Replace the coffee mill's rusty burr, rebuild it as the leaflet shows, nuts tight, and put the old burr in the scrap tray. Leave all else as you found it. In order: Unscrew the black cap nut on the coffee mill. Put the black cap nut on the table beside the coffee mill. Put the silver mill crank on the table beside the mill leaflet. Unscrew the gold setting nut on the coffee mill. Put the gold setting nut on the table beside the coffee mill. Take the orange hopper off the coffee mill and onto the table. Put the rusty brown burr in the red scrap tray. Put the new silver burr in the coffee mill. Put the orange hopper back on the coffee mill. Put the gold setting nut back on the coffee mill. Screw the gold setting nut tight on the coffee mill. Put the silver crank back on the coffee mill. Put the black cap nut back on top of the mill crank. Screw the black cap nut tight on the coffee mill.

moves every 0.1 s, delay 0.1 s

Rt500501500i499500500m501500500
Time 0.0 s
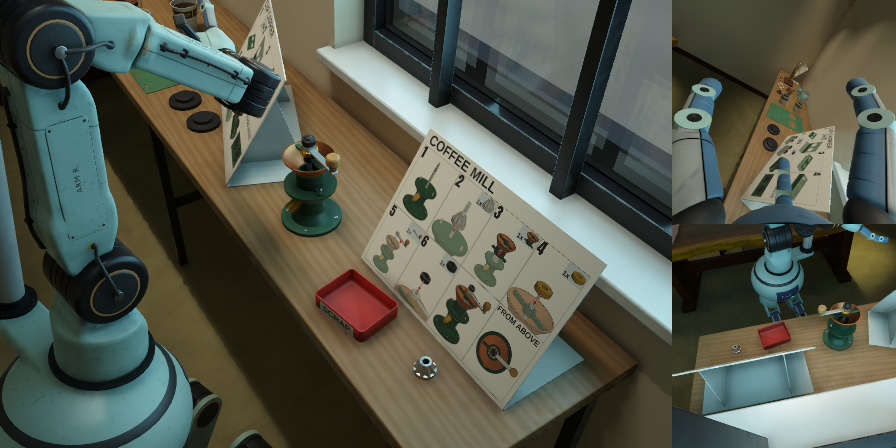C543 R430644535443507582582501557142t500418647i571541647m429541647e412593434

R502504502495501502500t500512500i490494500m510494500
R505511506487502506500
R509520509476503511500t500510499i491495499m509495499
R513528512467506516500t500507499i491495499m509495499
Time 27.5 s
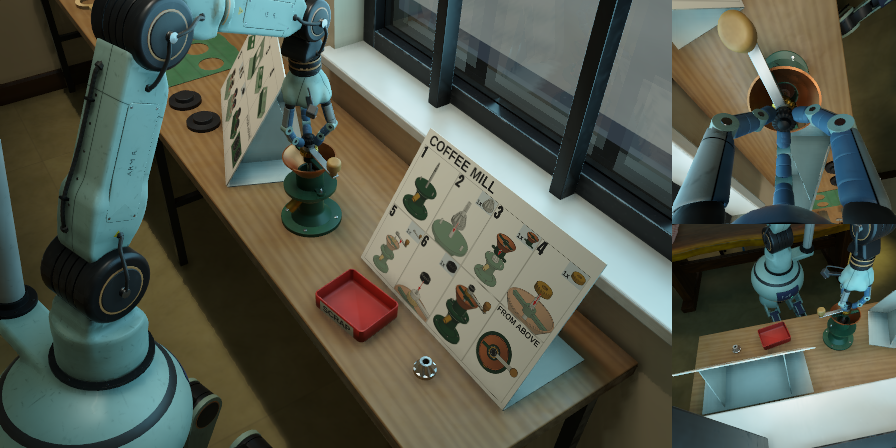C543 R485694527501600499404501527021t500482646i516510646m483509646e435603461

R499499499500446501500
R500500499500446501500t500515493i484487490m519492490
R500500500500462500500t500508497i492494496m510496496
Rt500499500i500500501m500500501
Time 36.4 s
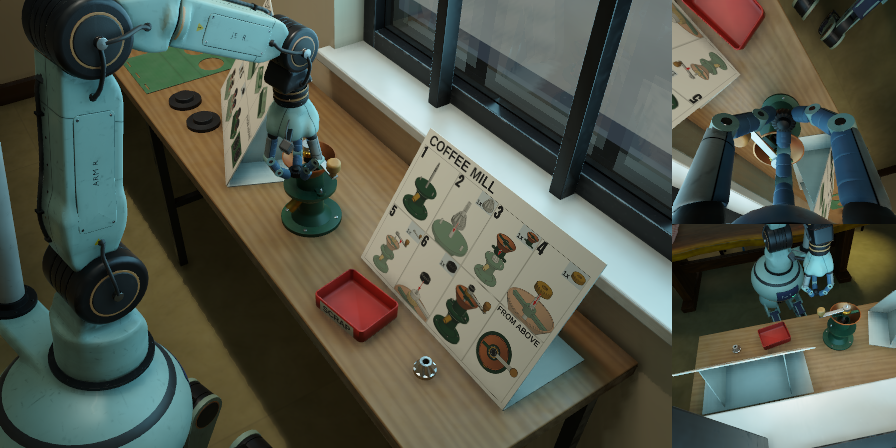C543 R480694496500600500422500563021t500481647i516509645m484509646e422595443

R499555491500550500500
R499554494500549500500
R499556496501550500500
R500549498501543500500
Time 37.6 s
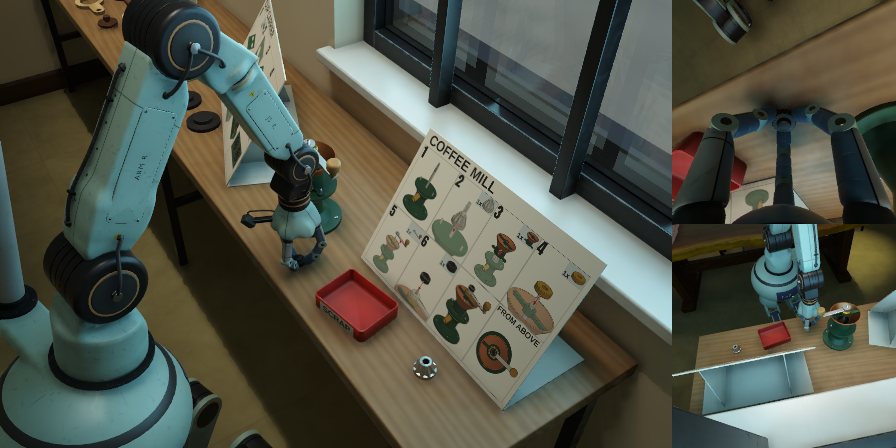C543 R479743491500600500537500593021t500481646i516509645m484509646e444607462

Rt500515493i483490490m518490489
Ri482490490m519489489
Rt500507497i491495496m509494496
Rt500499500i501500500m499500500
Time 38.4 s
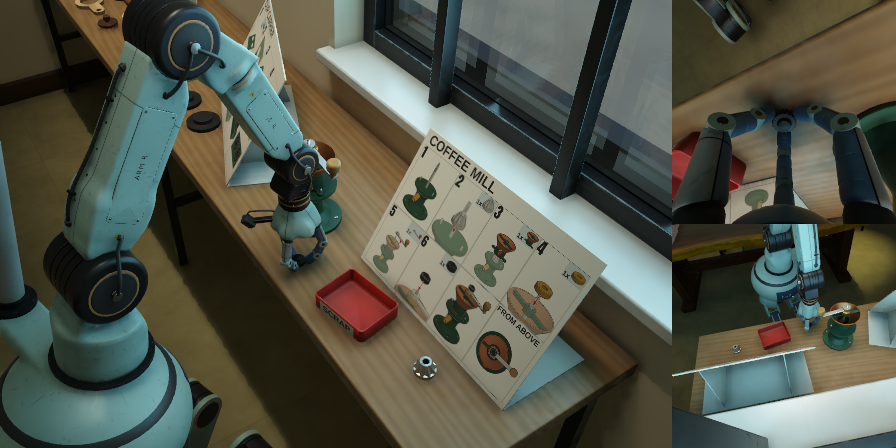C543 R479743491501600500537500593026t500479645i519511645m482511646e444607462

Rt500487501i512507501m488507501
Rt500490501i510506501m491505501
R500494499t500493501i508504501m493504501
R500483499t500502500i497498500m504498499
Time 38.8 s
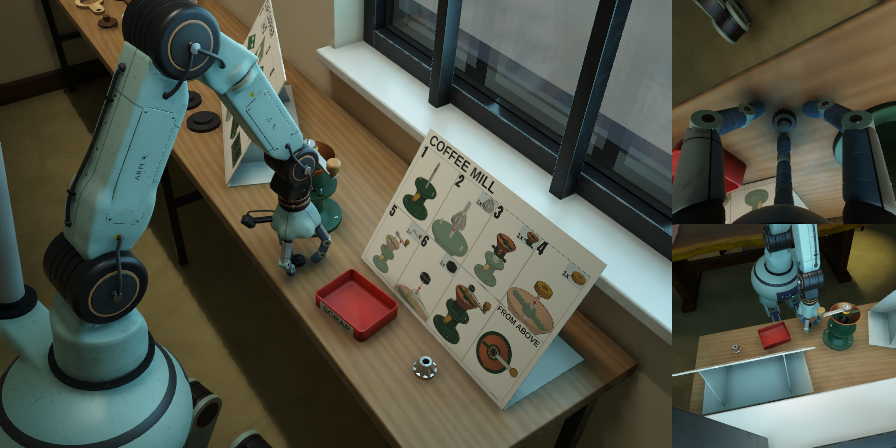C543 R479743491500600500537500593053t500465646i530517646m471517646e444607462

R500467500501503501500t500513497i485491496m515491495
R501454501502506501500t500519495i477487492m523487492
R503445502502510502500t500501501i499500501m501500501
R505440504503514503500t500492503i510506504m490506504
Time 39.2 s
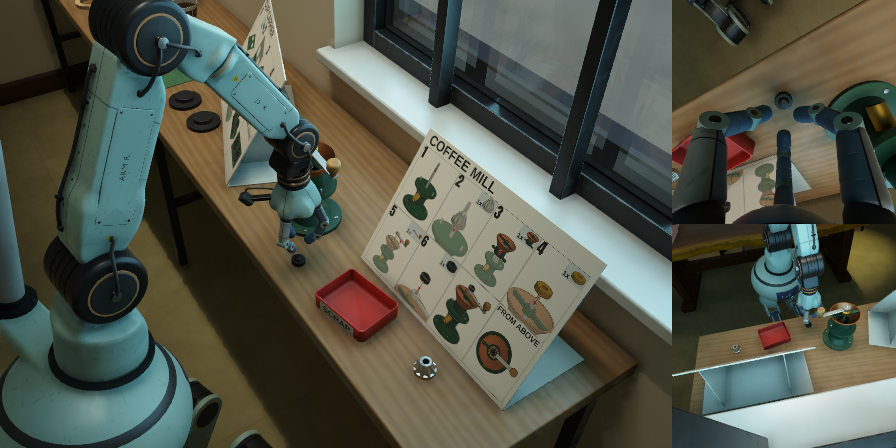C543 R479727491500600502543498590021t500479643i515509641m486508641e436601455

R509438507503517503500
R513438510503518504500
R521442515503518505500
R528450521503517505500
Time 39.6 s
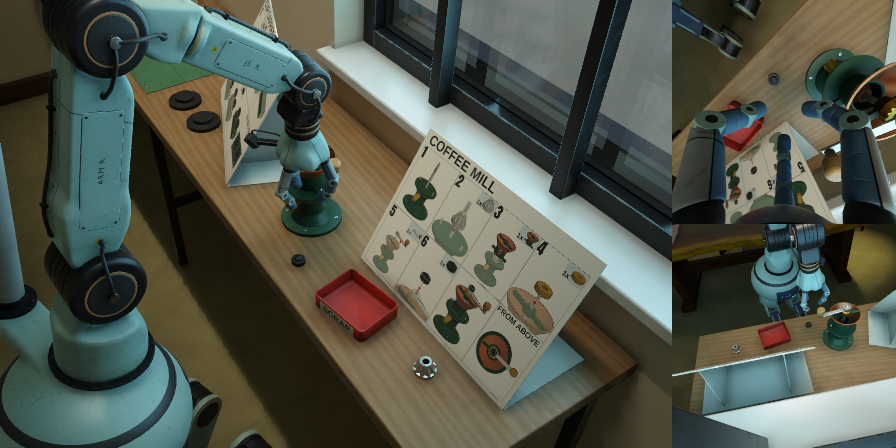C543 R484700495496600508564497576047t500468646i527516646m473515646e426596446

R532466524503515504500
R532488525502512503500
R522507518501507502500
R509517510
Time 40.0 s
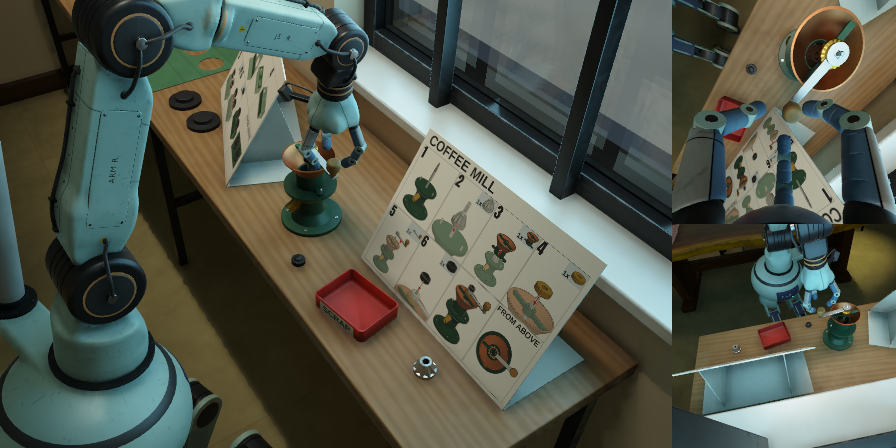C543 R496689505492599512579498562047t500468647i528516647m473516646e432599450

R501518503
R499514501t500501500i499499500
R499509501t500505500i496497500m503498500
hold
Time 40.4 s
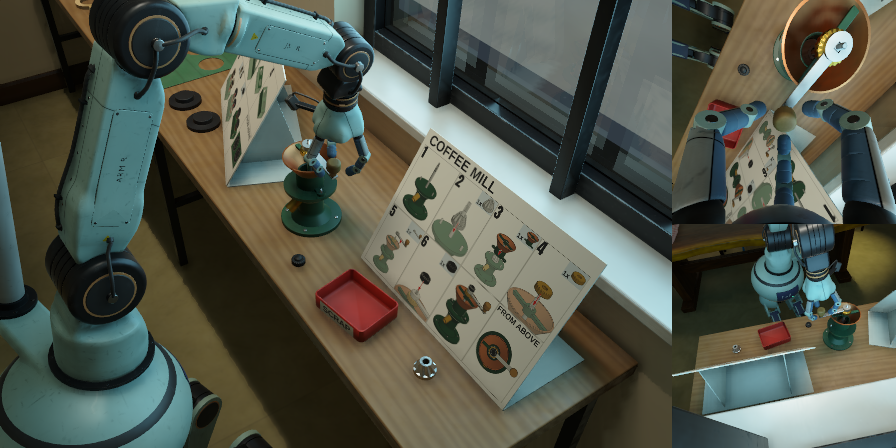C543 R497696507492599512579498561045t500470647i527515647m473515646e437601453

Rt500505500i496498500m503498500
Rt500505500i496498500m503498500
Rt500505500i496498500m503498500
Rt500505500i496498500m504498500
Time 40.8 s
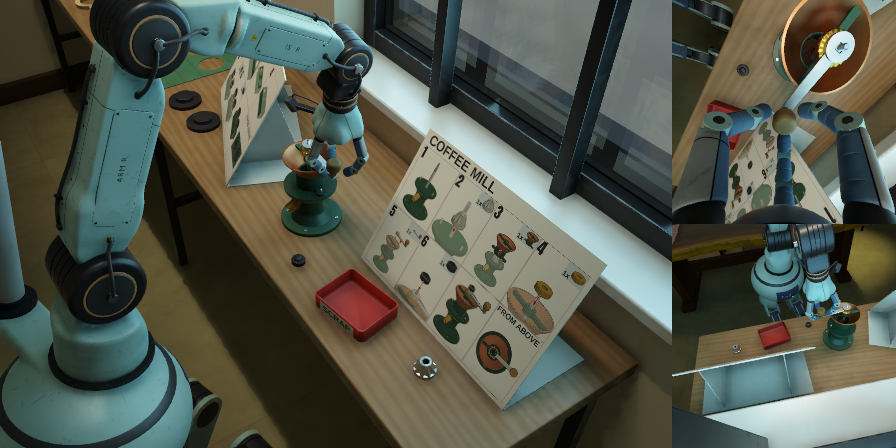C543 R497696507493599512579498561035t500476647i522513647m477513646e437601453

Rt500505500i496498500
Rt500505500i496498500m504498500
Rt500505500i496498500
Rt500499500i500499500m503498501
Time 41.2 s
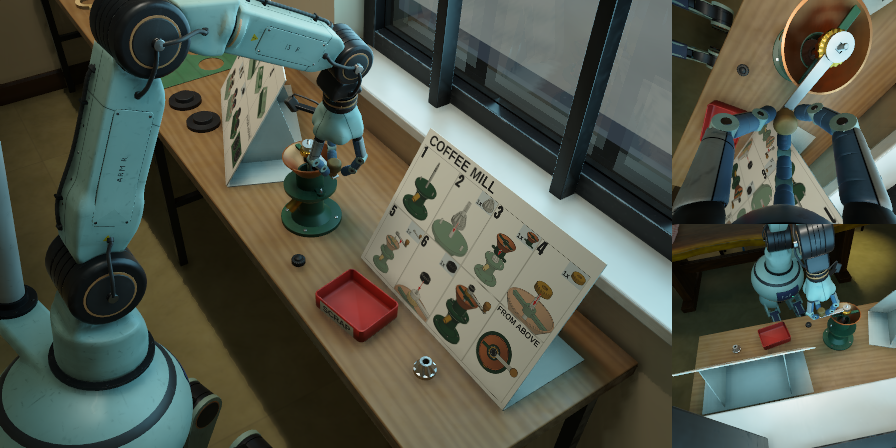C543 R497696507493599512579498561026t500481647i519511647m481511646e437601453

Ri500500499m504498500
Rm504497500
Rt500506498i494497498m504498498
Rt500511496i488493495m510495495
Rt500514494i484491492m514493491
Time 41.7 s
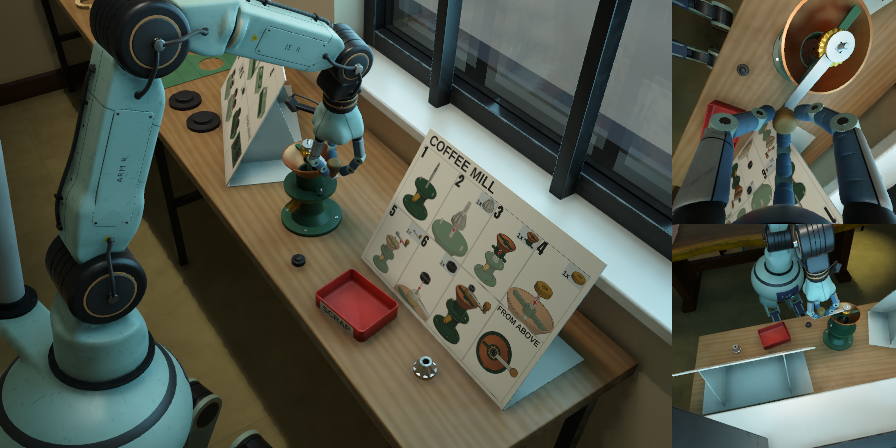C543 R497696507493599512579498561024t500480647i519511646m483509647e437601453

R500498501498500499500t500512495m514492492
R499495502495500497500i485491493
R498493503492500495500
R498492504492500495500
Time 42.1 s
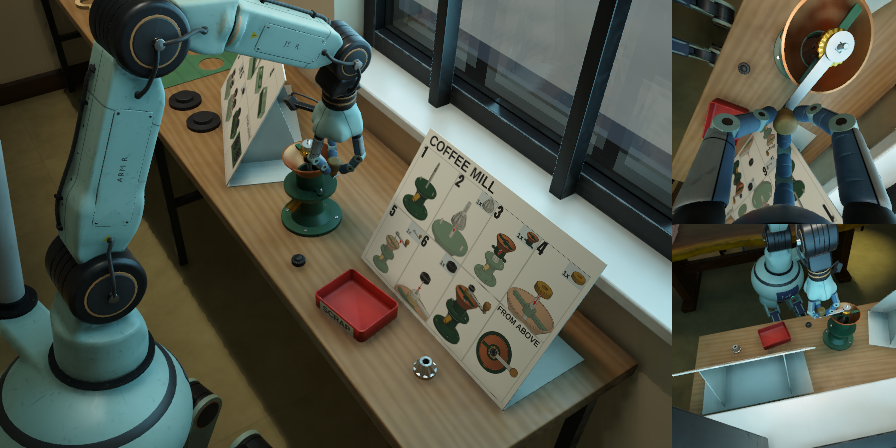C543 R497695507495599509579499561022t500482646i517511646m484509646e436601453

R499489503494500496500
R500485502t500513494i484490491m516492492
R500482501t500515493i481488489m517491490
R500482500t500511495i485491492m513493493
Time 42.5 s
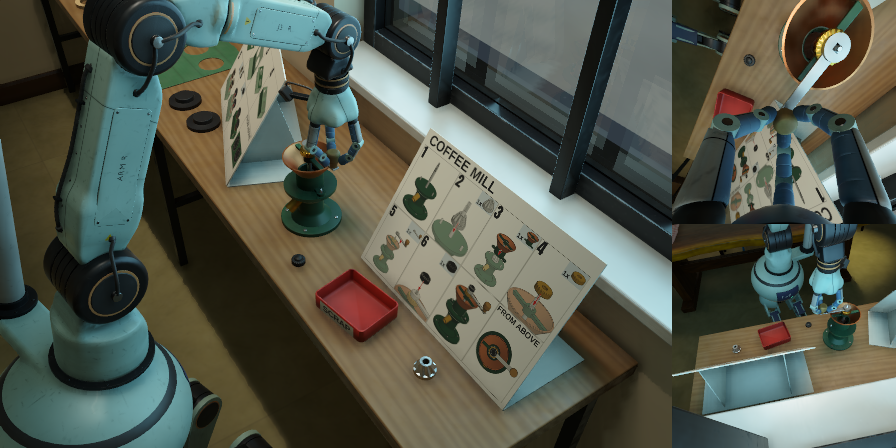C543 R497690508500600500579500561022t500482646i517511647m484509646e435600454

R500486500t500512494i484490491m514492492
R500493500t500514494i482489490m516491492
Rt500515492i480488488m518490490
Rt500516492i479487487m519490489
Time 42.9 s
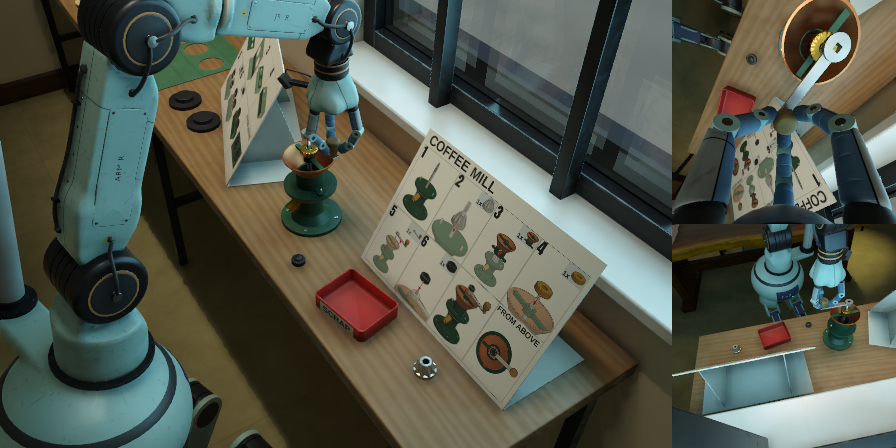C543 R497685508500600500579500561021t500482646i517511647m484509646e434600453

hold
R504502503500507500500
R510504507500517501500
R518513512500529501500
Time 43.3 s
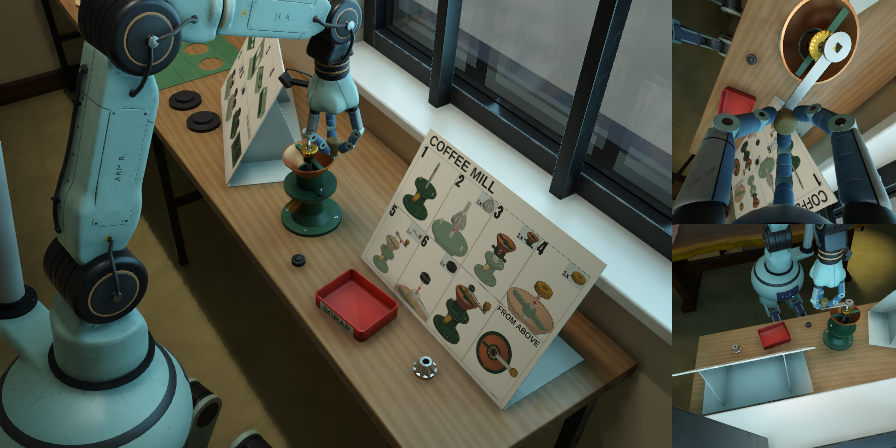C543 R497685508500600500581500558021t500483646i517511646m484509646e434600453

R524525517500540500500
R527535519500545500500
R527541519500548500500
R525545517500549499500
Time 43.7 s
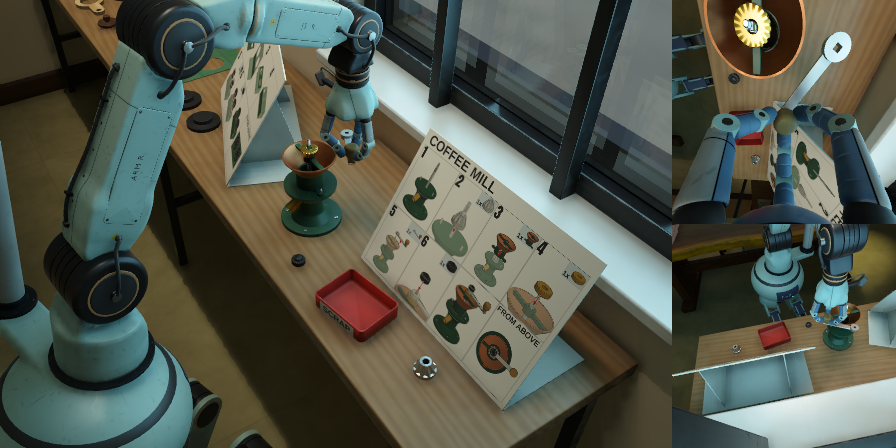C543 R507695515499600500600501507021t500483646i517511646m484509646e444607462

R522547515500548499500
R519550513500549499500
R515551511501548499500
R510548508501541499500
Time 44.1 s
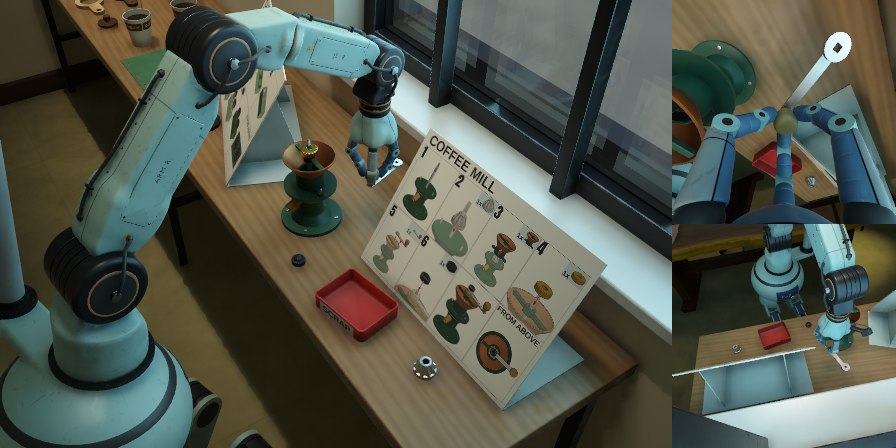C543 R517715522499600499578500438021t500483646i517511646m484509646e457619471

R506542504500532499500
R502534502500520499500
R500527501m518491490
R500519500
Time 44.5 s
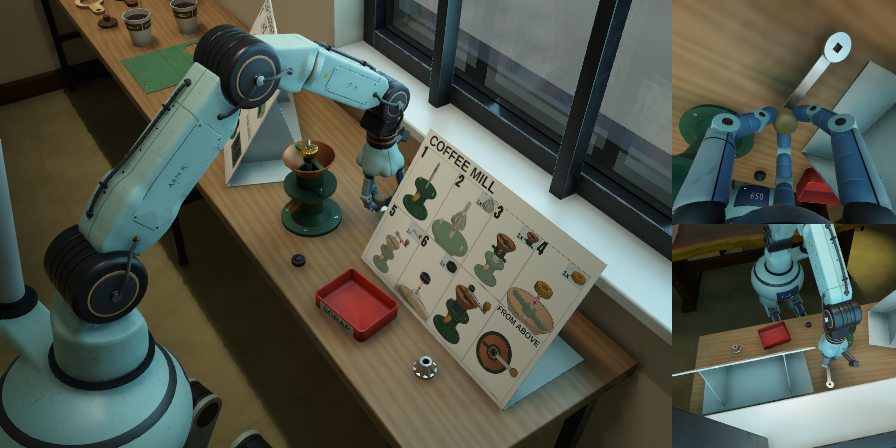C543 R520734524499600499540500408021t500483646i517511646m484509646e463628477

R500514500
R500507500
hold
R500504500500500500500
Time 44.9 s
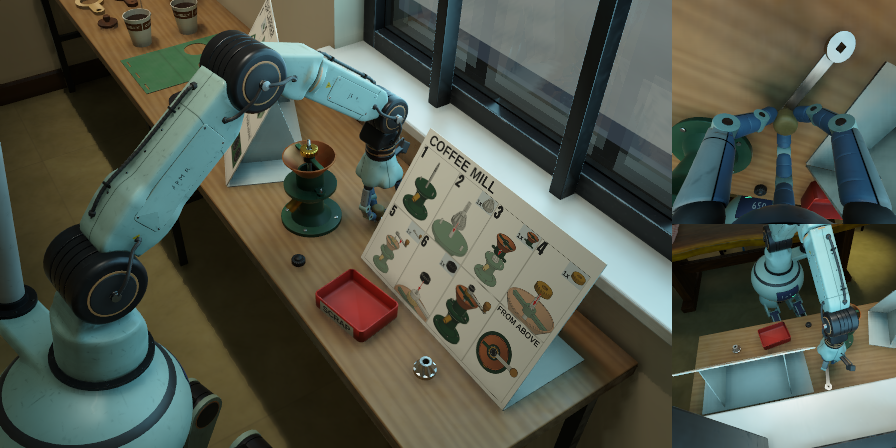C543 R520739524500600500539500408021t500483646i517511646m484509646e464630478

hold
Rt500515493i480488489m518491491
Rt500507497i490494495m509496496
Rt500499500i500500501m500500501
Rt500498500i502501500m498501500
Rt500496500i503502500m496502500
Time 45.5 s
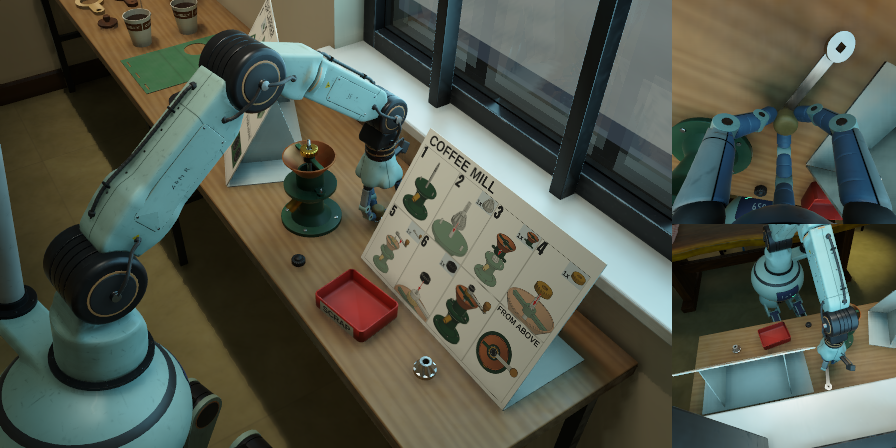C543 R520740524500600500539500408023t500482646i518511646m484509646e464630478

Rt500488500i509505499m490506499
Rt500487500i510505500m490506500
Rt500491500i506503500m493504500
Rt500497500
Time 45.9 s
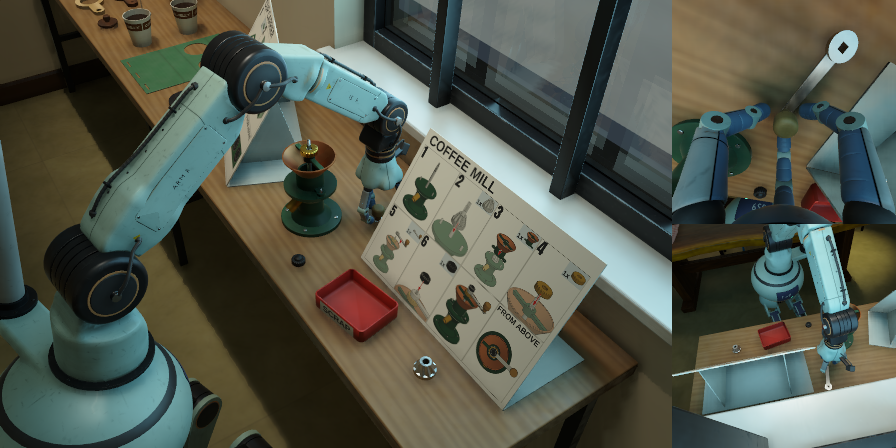C543 R520741524500600500539500408042t500471646i525516646m475514646e465630478

hold
hold
R500491500
R500477500t500499500i502500500m499501500
R499466500500503500500
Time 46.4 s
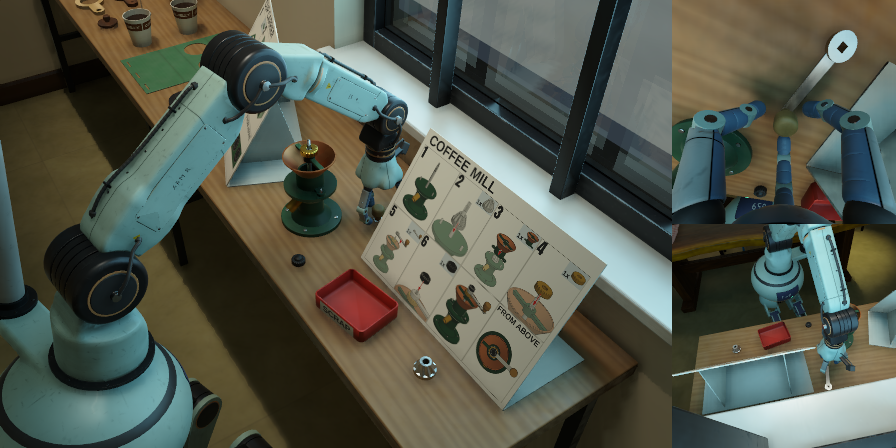C543 R520739524500600500539500408048t500468646i527517646m472516646e464630478

R497460500500508500500i501500500
R494454500500513500500
R489450501500518501500
R483450502500520501500
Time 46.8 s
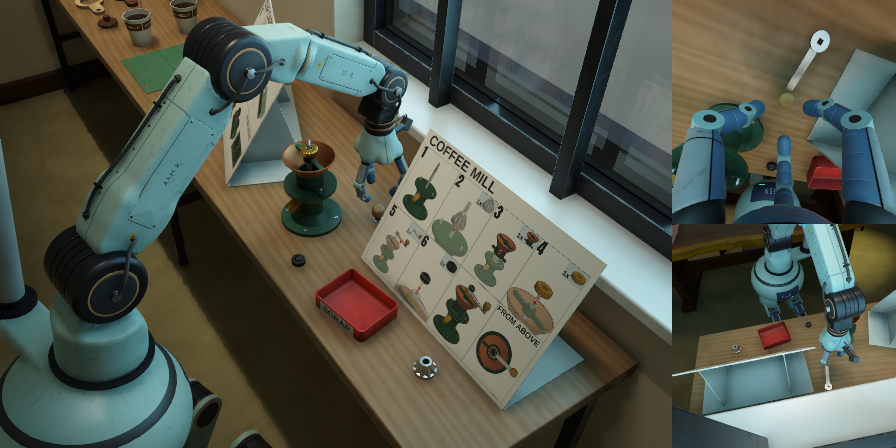C543 R519722524500600500528500404050t500467646i529517646m472517646e459622474

R478451502499521500500
R471455502499521500500
R465458503500522501500
R460465503500521501500
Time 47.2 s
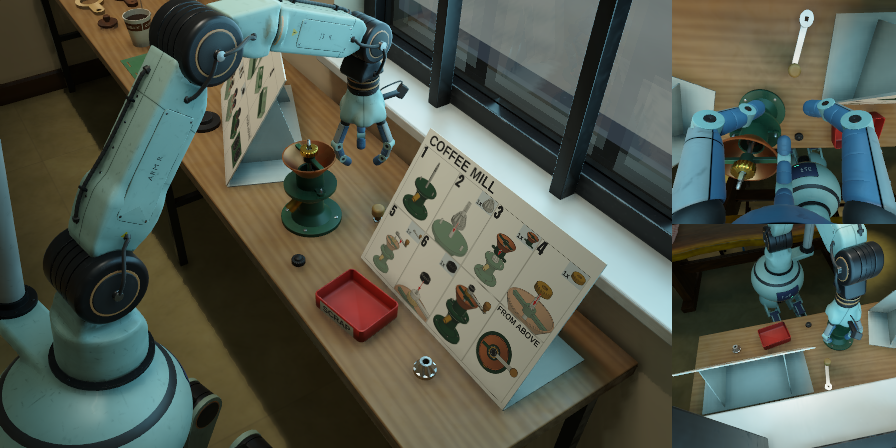C543 R509700525500600500497500400050t500467646i529517646m471517646e449612468

R455472503499521501500
R457486503499518501500
R464503503500514500500
R477517502500509500500
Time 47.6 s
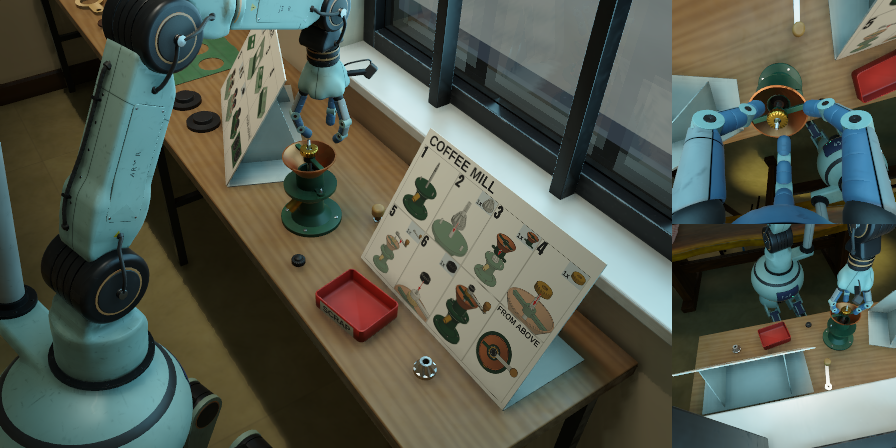C543 R491689526500600500467500406050t500467646i529517646m471517646e437604462

R491525501
R499526501
R500521500t500501500
R500511499t500505500i496498500m503498500
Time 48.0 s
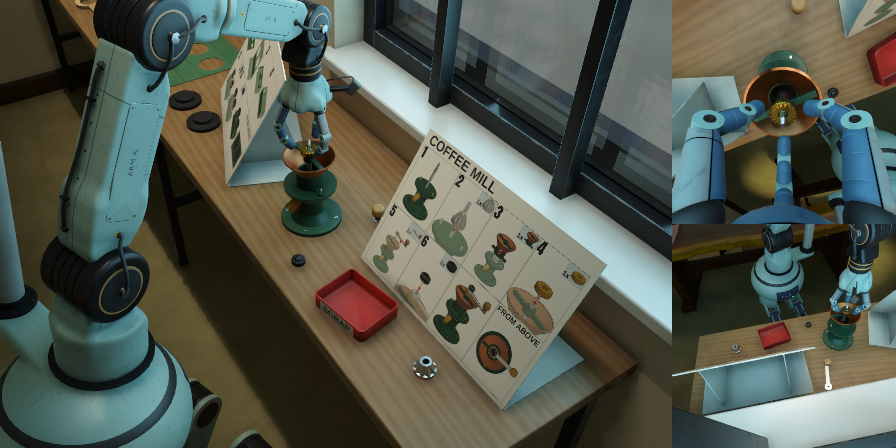C543 R485698527500600499460500409050t500467646i529517646m471517646e436604462

R500505499
R500501500t500505500i496498500m503498500
Rt500505500i496498500m503498500
Rt500505500i496498500m503498500
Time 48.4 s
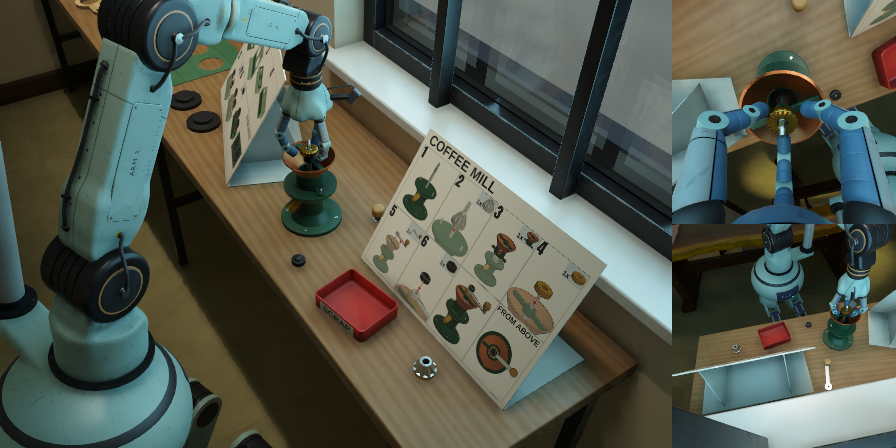C543 R485701526500600500460500408042t500472646i525515646m474515646e437604463

Rt500505500i496498500m503498500
Rt500499500i496498500m503498500
Ri496498500m503498500
Ri496497500m503498500
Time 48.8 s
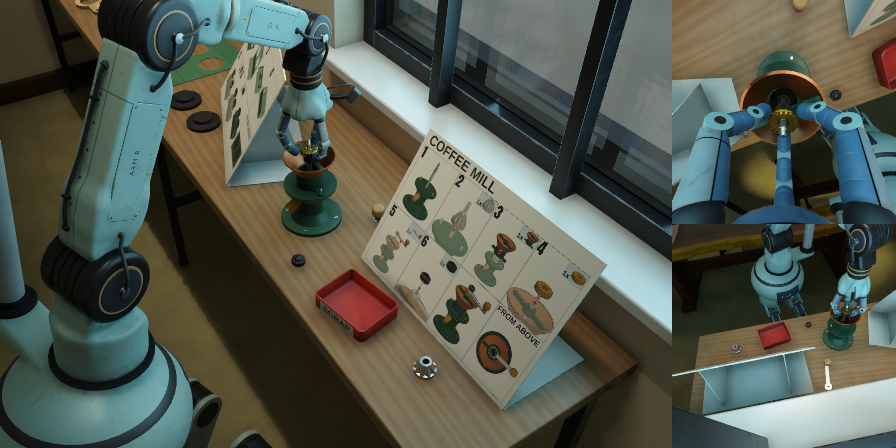C543 R485701527500600500460500408034t500474647i521512647m478513646e437604463

Ri501500500m504498501
Rt500505498i495497497m505498498
Rt500512496i487493494m512493494
Rt500513496i485492493m514492493
Rt500511496
Rt500512495i484491492m514491492
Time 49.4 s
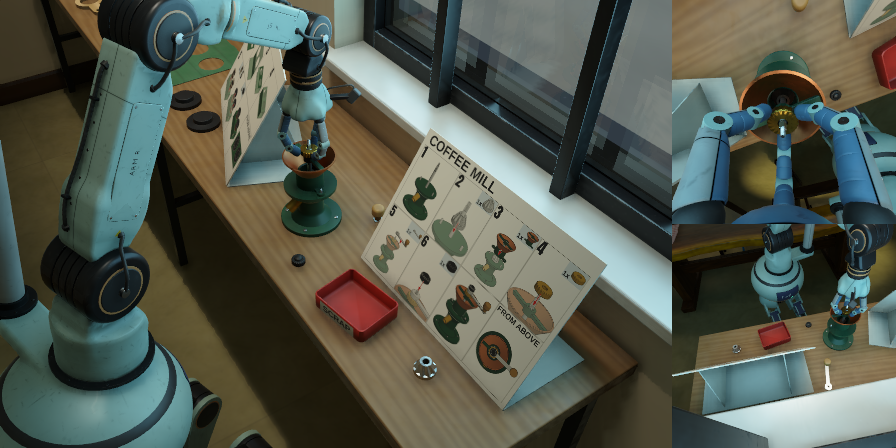C543 R485701526500600500460500408030t500476646i519511646m480512646e437604463

R500500500500486500500t500514494i482490491m517490491
R500500500500463501500t500515493i480489489m518489489
R500499500500450501500t500510496i487491494m513493494
R500499500500446500500t500511496i486491493m514493493
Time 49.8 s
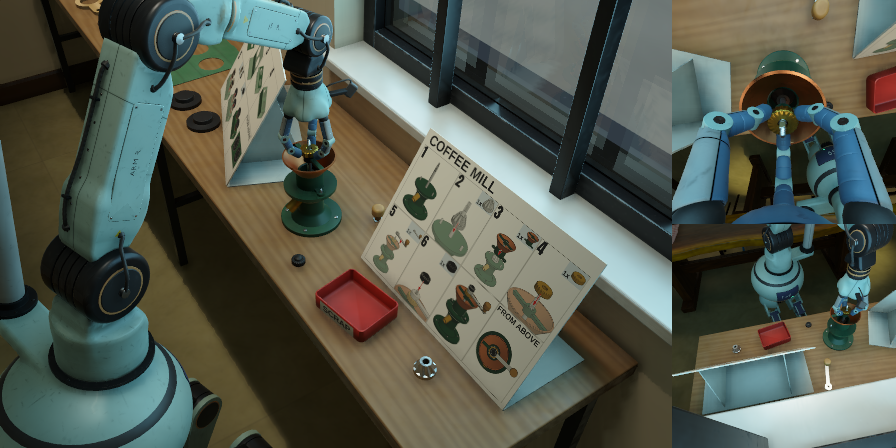C543 R485701526499600500495500400029t500476646i518512646m480511646e437604463

R499499500500445500500t500513495i484489492m517492492
R499500500500446500500t500514494i482488490m519491491
R499500500500446500500t500515493i481488489m519490490
R499499500500444500500
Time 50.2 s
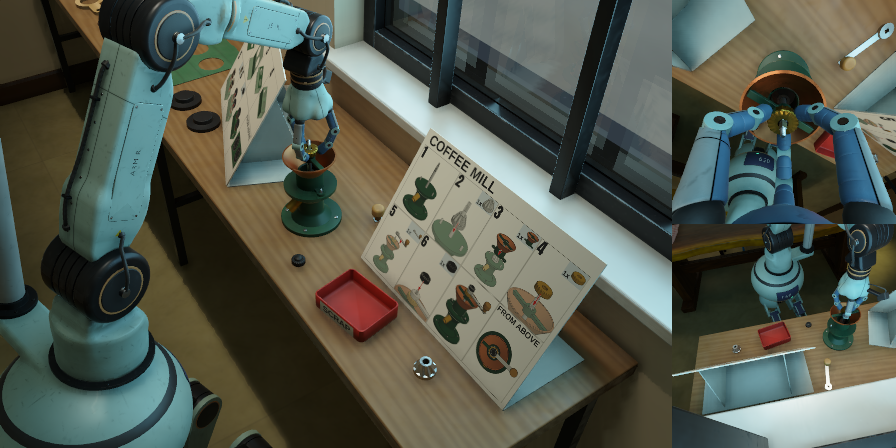C543 R485701527500600500570500429029t500476646i519511646m480511646e437604463

R499499499500446501500m519490490
R499499499500446501500
R499499499500444500500
R499499499500445500500
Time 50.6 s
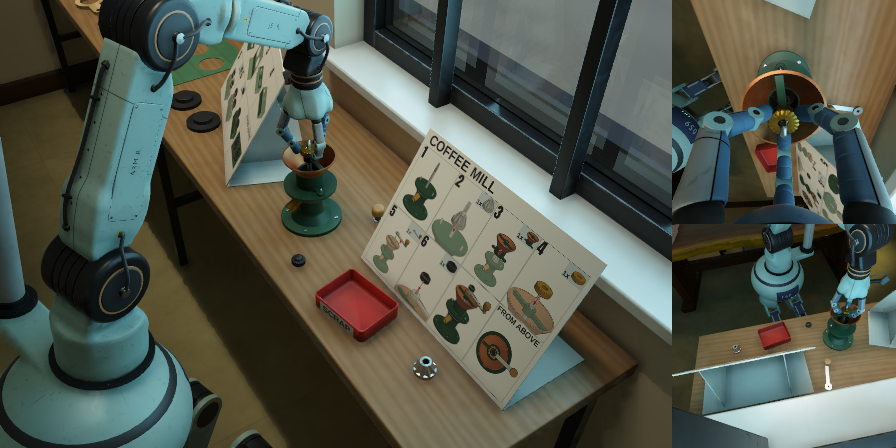C543 R485701527500600500600500504029t500477646i519512646m481511646e437604463

R499499499500446500500
R500499499500445500500
R500499499499446500500
R500499499499446500500
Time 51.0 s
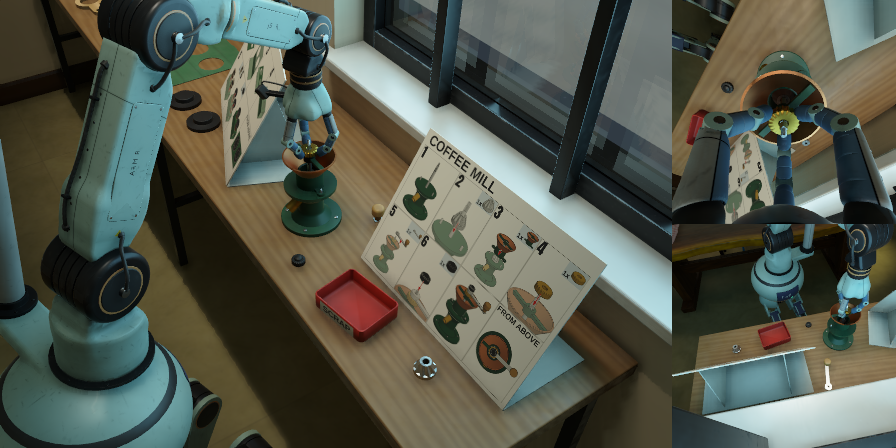C543 R485701527500600500556500583029t500477646i519512646m481512646e437604463

R500499499500445500500
R500499499500444501500
R500499499500445500500
R500499499500446500500t500514494i481487489m520491490
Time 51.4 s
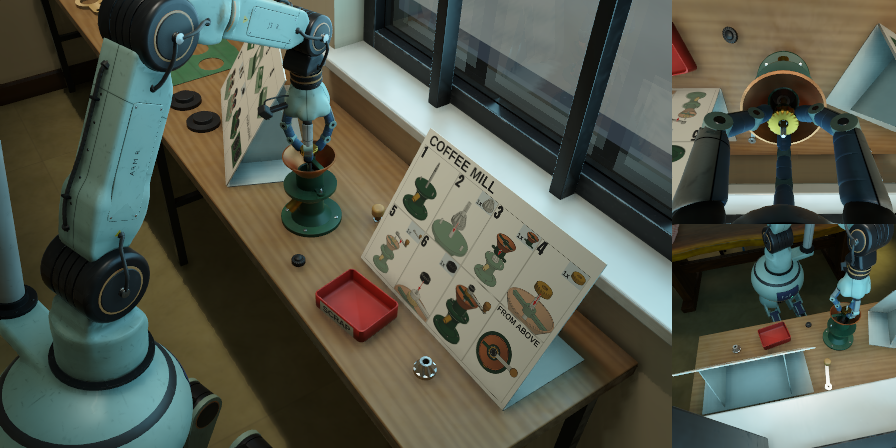C543 R485701527499600500487500599029t500477646i519512646m480511646e437604463

R500499499500446500500
R501500499500446500500
R500499499500445500500
R500499500500444500500
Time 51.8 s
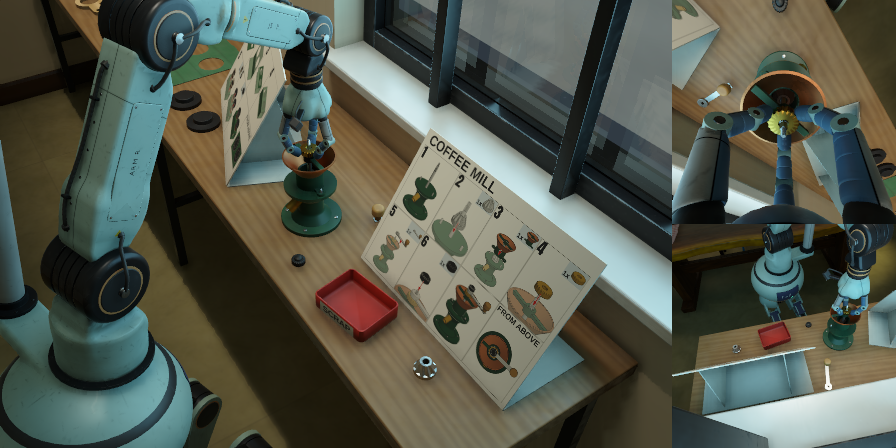C543 R485701527499600500419499558029t500477646i519512646m480512646e437604463

R500500500500445499500
R500499500500446499500
R500499500500445500500
R500500500500446500500t500513494m519492490
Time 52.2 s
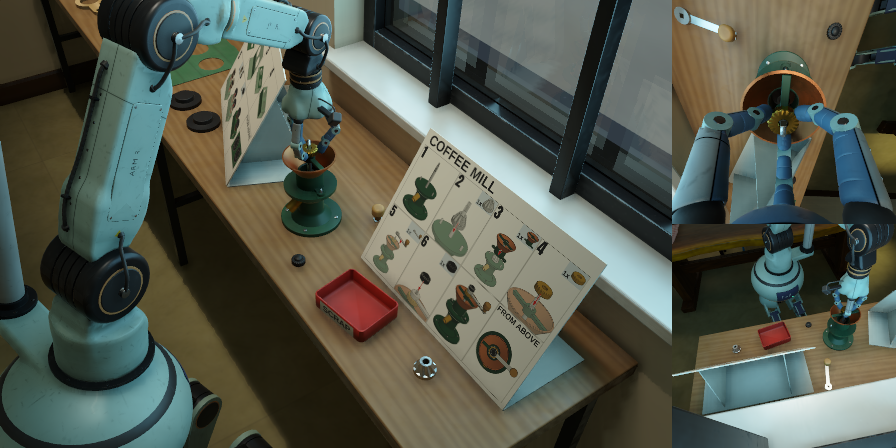C543 R485701527500600500402500479029t500477646i519512646m481512646e437604463

R500499500500459500500t500506498i491494496m509496496
Rt500499500i500500501m500500501
R500500500500512500500t500498500i502501500m498501500
R500500500500537500500t500496500i503502500m497502500
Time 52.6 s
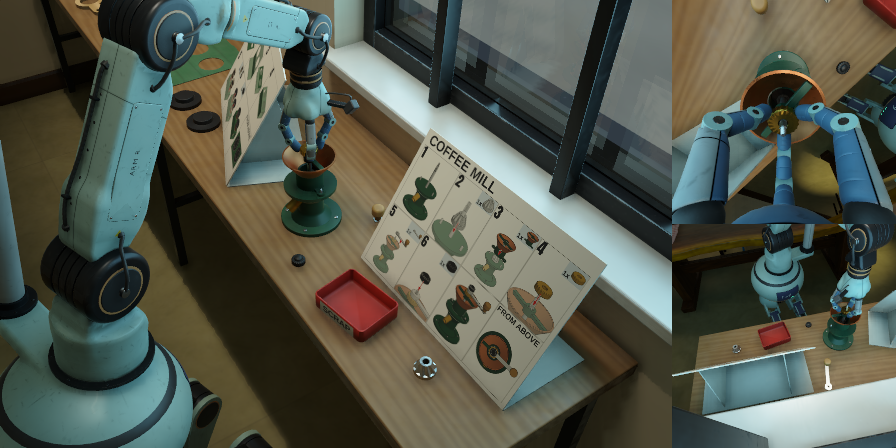C543 R485701527500600499420499440032t500475646i520512647m479512647e437604463

R500500500500549500500t500493500i507504499m493503499
R500500500500553500500m493503500
R500500500500554500500t500497500m496502500
R500500500500555500500
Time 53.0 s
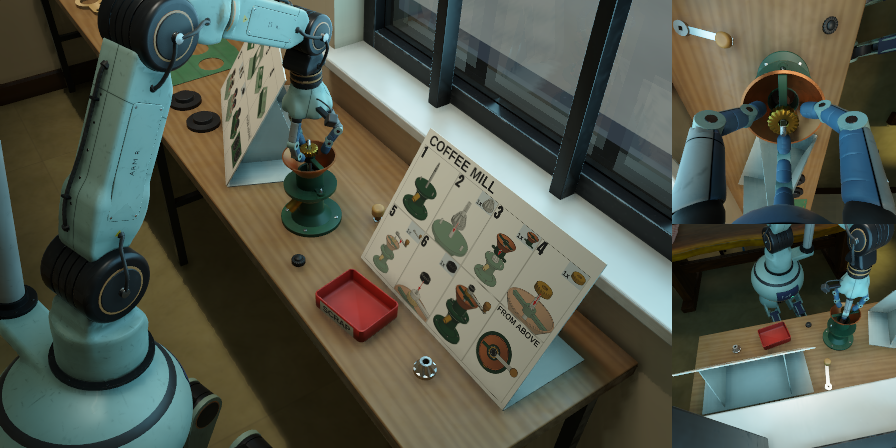C543 R485701527499600500400499508046t500468646i526515646m473516646e437604463

R500500500500555500500
R500500500500554500500
R500500500500554500500
R500500500500554500500
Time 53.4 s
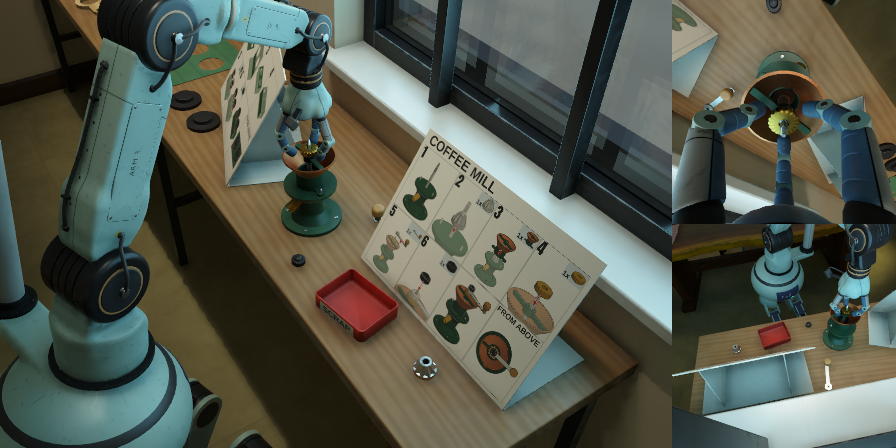C543 R485701527500600500438500579047t500468646i528516646m473516646e437604463

R500500500500554500500
R500500500500553500500
R500500500500554500500
R500500500500554500500
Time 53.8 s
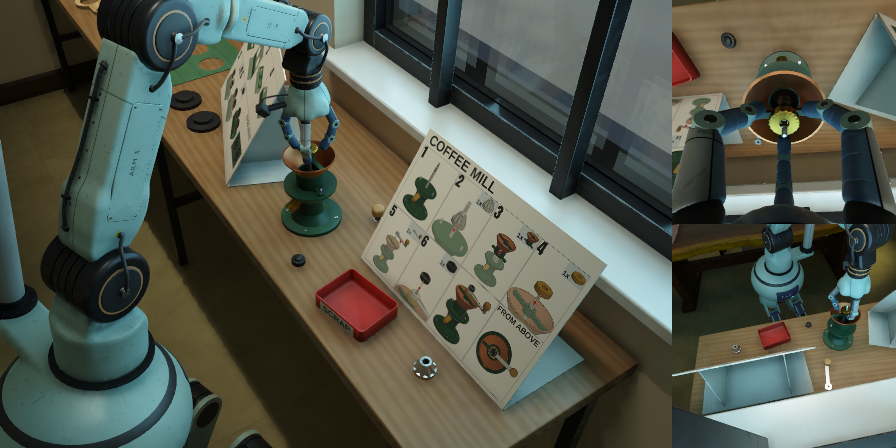C543 R485701527500600500516500599047t500468646i528516646m473516646e437604463

R500500500500554500500
R500500500500555500500
R500500500500554500500
R500500500500554500500
